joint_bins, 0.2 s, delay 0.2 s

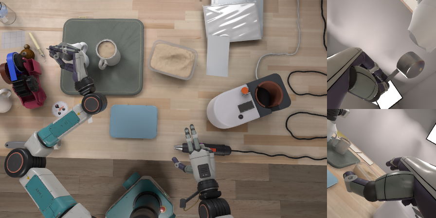R joints 140 5 -137 121 164 31 -25, 448 169 1086, 26 42 -87, 46 73 50, 85, tips 82 26 99, 24 124 108, 4 129 114, -8 29 64, -16 31 56. L joints -31 68 38 113 -25 -83 -13, 334 719 1156, -38 90 20, -92 -38 -3, 0, tips 15 -41 121, 21 -53 121, 3 -51 122, -13 -49 119, -28 -50 106. Torso joints 397. Camera 407 262 1957, 7 8 -99, 73 -69 0

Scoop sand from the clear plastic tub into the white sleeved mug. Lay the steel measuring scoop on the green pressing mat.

128 128 128 128 128 128 128 234 128 128 128 128 128 128 128 128 128 128 128 128 128 128 128 123 133 127 124 134 132 111 0 128 128 128 128 128 128 128 128 128 128 128 128 128 128 128 128
